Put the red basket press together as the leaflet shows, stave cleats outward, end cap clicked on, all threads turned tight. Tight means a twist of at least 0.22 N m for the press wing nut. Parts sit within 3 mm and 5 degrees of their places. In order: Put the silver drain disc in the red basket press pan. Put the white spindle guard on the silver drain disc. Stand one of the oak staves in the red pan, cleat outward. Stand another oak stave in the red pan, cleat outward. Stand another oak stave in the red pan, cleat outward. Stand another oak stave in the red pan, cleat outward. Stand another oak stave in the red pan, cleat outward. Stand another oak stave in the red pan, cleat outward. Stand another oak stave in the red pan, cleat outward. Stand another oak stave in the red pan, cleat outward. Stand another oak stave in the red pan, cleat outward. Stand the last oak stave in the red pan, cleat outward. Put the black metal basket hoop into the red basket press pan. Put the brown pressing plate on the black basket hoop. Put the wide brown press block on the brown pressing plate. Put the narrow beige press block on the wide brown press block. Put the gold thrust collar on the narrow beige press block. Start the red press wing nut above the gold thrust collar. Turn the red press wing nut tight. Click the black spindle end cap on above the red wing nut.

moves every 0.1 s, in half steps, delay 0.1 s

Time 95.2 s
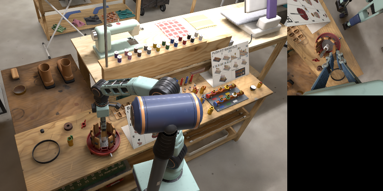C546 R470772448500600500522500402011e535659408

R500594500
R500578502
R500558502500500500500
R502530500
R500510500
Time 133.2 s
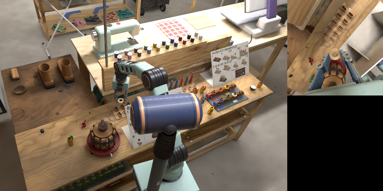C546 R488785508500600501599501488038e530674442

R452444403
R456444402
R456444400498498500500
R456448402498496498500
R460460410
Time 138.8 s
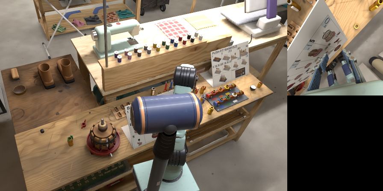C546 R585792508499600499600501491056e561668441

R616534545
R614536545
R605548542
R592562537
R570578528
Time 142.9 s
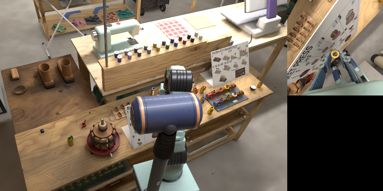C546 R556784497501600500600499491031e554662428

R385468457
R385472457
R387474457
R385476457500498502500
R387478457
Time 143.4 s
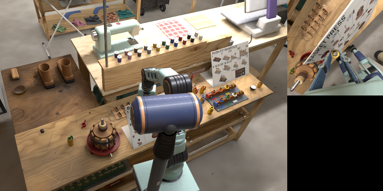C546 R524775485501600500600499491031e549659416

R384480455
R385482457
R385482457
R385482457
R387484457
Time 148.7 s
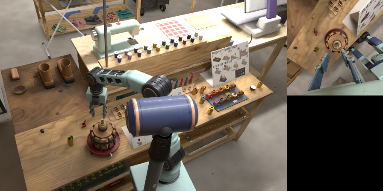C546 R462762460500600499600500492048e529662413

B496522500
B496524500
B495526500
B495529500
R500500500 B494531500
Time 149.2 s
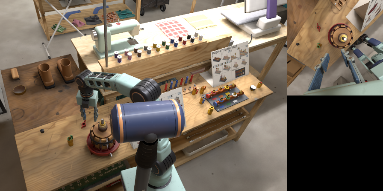C546 R449762453500600499600500492048e516662406

B494533500
B494534500
B494535501
B493536501
B493538500
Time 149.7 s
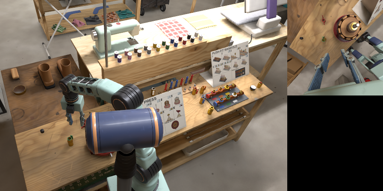C546 R434763444500600499600500492048e502662398

B493538500
B493539500
B493539500
B493539500
B493539500
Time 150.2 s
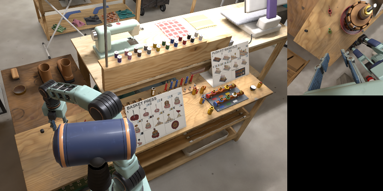C546 R415762433500600499600500492048e484662387

B493539500
B493538500
B494536500
B494535500
B494534500
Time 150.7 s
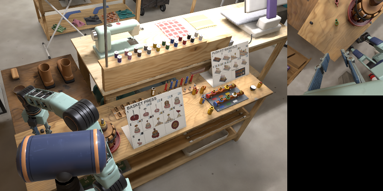C546 R396762423500600499600500492048e465662377

B494533500
B494530500
B495528500
B495526501
B496524501
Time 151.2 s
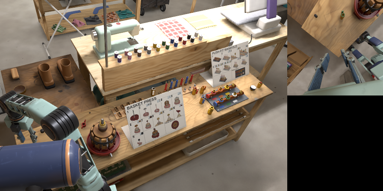C546 R382762415500600499600500492048e450662368

B496522500
B497519500
B497516500
B498513500
B498510500
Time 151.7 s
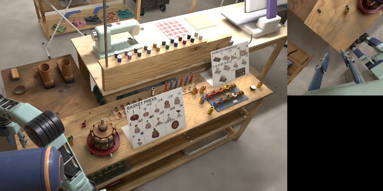C546 R372763409500600499600500492048e439662362

B498507500
B499504500
hold
hold
hold
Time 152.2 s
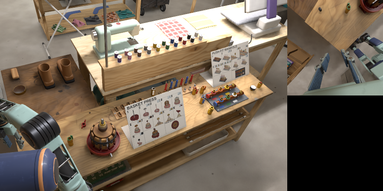C546 R370763408500600499600500492048e436662361

hold
hold
R517514525
R536528555500502500500
R550546576
R556558590500504500503
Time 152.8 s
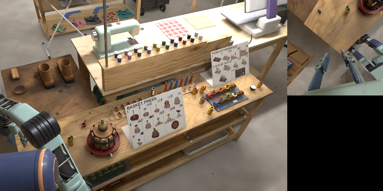C546 R373766413500600499600500492048e436662363

R561566595
R562566597502502500500
R564566596502504500500
R561566595
R561566595502504500500
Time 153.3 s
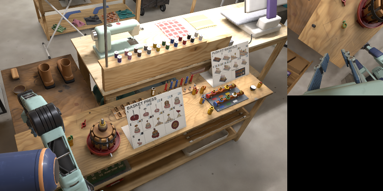C546 R390783439500600499599500489051e434669378

R561564593
R561566595502502500500
R561566595502504500503
R560566595
R560564595502504502500
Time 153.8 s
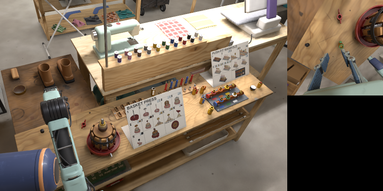C546 R407801465500600498599499486051e435683399

R561566595
R559564593504502499500
R554560586504502499500
R546558575502504500500
R531554551
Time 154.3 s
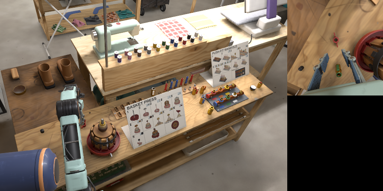C546 R424819490500600499599500483054e441705417

R512548524
R504528509
hold
hold
hold
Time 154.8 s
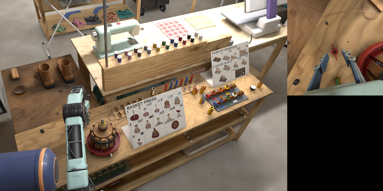C546 R428829498500600499598500482054e443717423

R496516501502500500494
R496532503502500500488
R498540502
R500532502
R500520500500502502500
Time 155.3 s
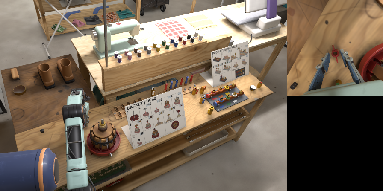C546 R428834498500600500598500482042e442720424

hold
R500500500500500500500
R498500500500500500476
hold
hold
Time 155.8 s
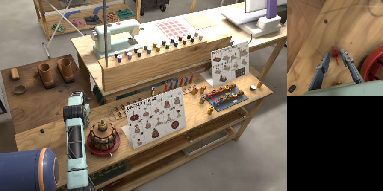C546 R428837498500600500598500481040e443722424

hold
hold
hold
hold
hold
R500468500
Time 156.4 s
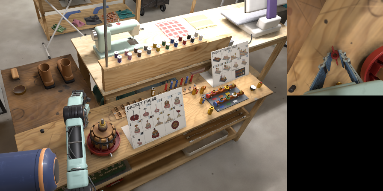C546 R428837498500600500598500481029e443722424

R502436500
R504410497
R508406490
R514400487
R522398484
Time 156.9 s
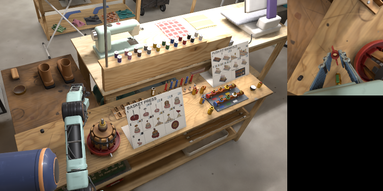C546 R429820497499600501598501481029e444709420

R526396477
R534396472498502500500
R540396464
R546398459498502498500
R553402454
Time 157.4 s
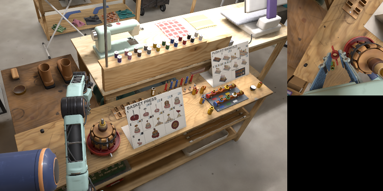C546 R437791490499600501598501480029e449689409

R560408449498502500500
R569422441498504500500
R574438434
R572462434498502500500
R568484439498504500500
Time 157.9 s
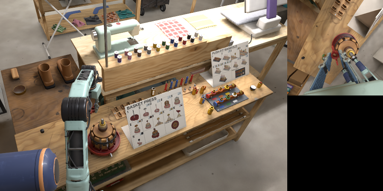C546 R454769475499600501598501478029e457672391

R555504454
R537512467
R518510485
hold
hold
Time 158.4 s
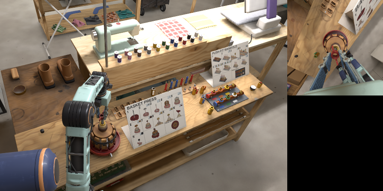C546 R466768464499600501597501476029e461666382

hold
R500508500
R500516500
R500520500
R500518500
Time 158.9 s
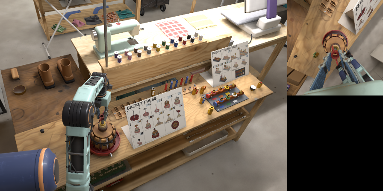C546 R466770464499600500597501476029e461667383

R500520500
R500522500
R500522500
R500520500
R500512500
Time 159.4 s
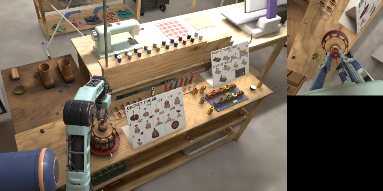C546 R466776464499600500597501476029e461668385

R498504500
hold
hold
R498502500500514500500
R498502500500534500500
R498502500500564500500
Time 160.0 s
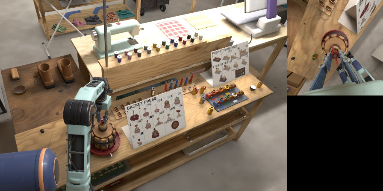C546 R466777464499600500596501472029e461668386

R498502500500590500500
R500502500500602500500
R500502500500598500540
R500502500500560498540
R500502500500520500540
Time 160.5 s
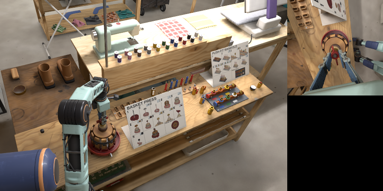C546 R466778464499600500543501410033e455669386

R500500500500504500539
hold
hold
hold
hold
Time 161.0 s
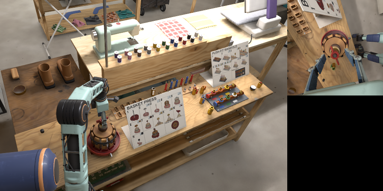C546 R466778464500600500539500408076e455669386

R504498499
R520496497500498500500
R539494491
R553494480500498500500
R557492468500496500500
R542494452500496500500
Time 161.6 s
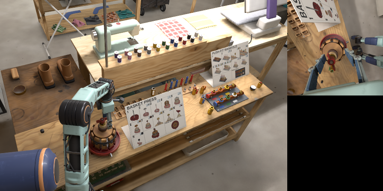C546 R477776460500600500541500409076e459667383

R519500438500496500500
R490500435500496500500
R464500445500496500500
R444500471498496498500
R434502495498496498500
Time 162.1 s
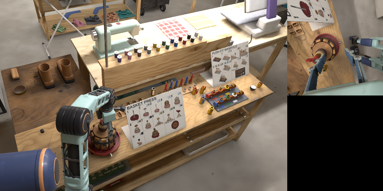C546 R474776446500600501544501410076e460662372

R440502527498496500500
R456502550498496500500
R481502564498494502500
R508502568500494502500
R540500554
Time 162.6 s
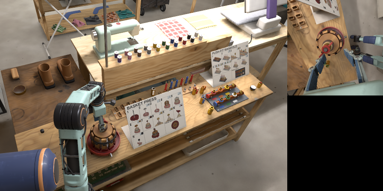C546 R463777457500600500548500412075e456665378

R561500534502496500500
R570500506502496500500
R565502478502496500500
R544502452
R521500437500498500500
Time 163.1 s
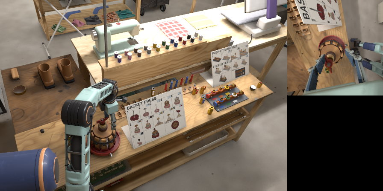C546 R479777459499600501551501414076e460668384

R492500434500496500500
R466500443500496500500
R443500467500496498500
R434500495498494498500
R440502527
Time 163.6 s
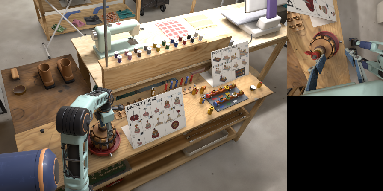C546 R472777446500600501554501416076e460662372

R454502549498496500500
R481502562
R510502567500496502500
R538502556500494502500e520522543
R560500538
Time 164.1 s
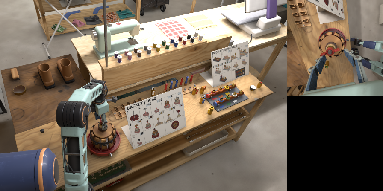C546 R466777460500600500557500418076e457667382

R568500506502498500500
R565502478502496500500
R547502453502496500500
R523500437502496500500
R492500434500496500500
